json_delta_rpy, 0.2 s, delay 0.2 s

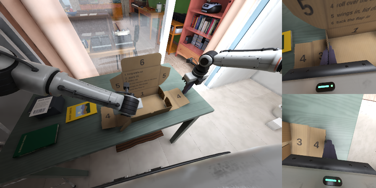R 515 -402 823, 13 2 -99, 10 -99 0, 0. L 473 -1 819, 55 5 -83, 9 -100 0, 2. Base. Head -12 49. Camera 145 -16 1297, 65 -14 -75, -21 -98 0

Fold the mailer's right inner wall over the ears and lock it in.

{"right": {"position": {"x": 0.7, "y": 0.3, "z": 0.6}}, "left": {"grip": 0.00}}
